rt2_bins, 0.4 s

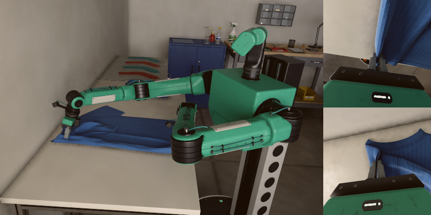R 822 -370 32, 26 -11 -96, -39 -92 0, 4. L 290 -80 28, -5 2 -100, -39 -92 0, 7. Base. Camera 844 886 731, -36 -84 -40, -93 37 5

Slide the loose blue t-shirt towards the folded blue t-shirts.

0 129 133 155 136 125 126 253 125 121 155 130 131 126 238 128 128 128
